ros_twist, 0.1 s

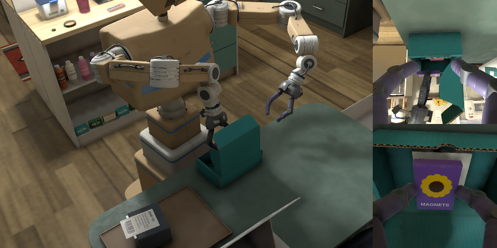R 378 -52 97, 25 -3 -97, 7 100 -1, 43, tips 0 -29 145, 0 31 146. L 423 193 130, -5 -72 -70, 100 -7 0, 39, tips 0 28 146, 0 -28 147. Base. Camera 1242 -855 1196, -62 46 -64, 66 75 -9

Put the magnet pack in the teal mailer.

right_twist: {linear: {x: 0.079, y: 0.012, z: -0.124}, angular: {x: 0.00, y: 0.00, z: 0.00}}
right_gripper: {position: 0.029}
right_thumb: {thumb_x: 0.000, thumb_y: 0.000, thumb_z: 0.000}
right_index: {index_x: 0.000, index_y: 0.000, index_z: 0.000}
left_twist: {linear: {x: 0.000, y: 0.000, z: 0.000}, angular: {x: 0.00, y: 0.00, z: 0.00}}
left_gripper: {position: 0.039}
left_thumb: {thumb_x: 0.000, thumb_y: 0.000, thumb_z: 0.000}
left_index: {index_x: 0.000, index_y: 0.000, index_z: 0.000}
cmd_vel: {linear: {x: 0.000, y: 0.000}, angular: {z: 0.00}}
